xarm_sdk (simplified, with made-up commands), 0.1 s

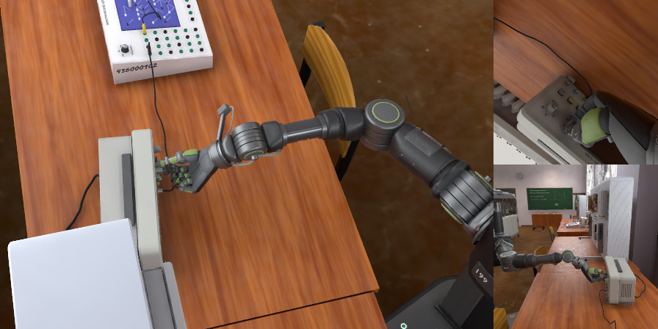R 530 -628 121, 88 -48 6, 6 0 -100, 3, tips 19 37 113, 19 62 112, 6 50 61, -12 49 55, -26 46 50. Camera 975 200 1575, -35 -42 -84, -81 59 4
arm.set_servo_cartesian([530.2, -628.2, 120.6, -86.8, 1.8, -118.7])
arm.set_gripper_position(28)
arm.move_thumb(19.1, 37.2, 112.7)
arm.move_index(19.2, 62.2, 112.2)
arm.move_middle(6.3, 50.1, 61.0)
arm.move_ring(-11.9, 48.5, 54.7)
arm.move_little(-25.7, 46.0, 50.5)

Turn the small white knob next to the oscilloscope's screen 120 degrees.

arm.set_servo_cartesian([530.3, -628.1, 121.7, -86.7, 1.8, -118.7])
arm.set_gripper_position(43)
arm.move_thumb(19.1, 35.2, 112.7)
arm.move_index(19.3, 62.2, 112.0)
arm.move_middle(6.2, 50.1, 60.9)
arm.move_ring(-12.0, 48.6, 54.5)
arm.move_little(-25.4, 45.5, 51.0)
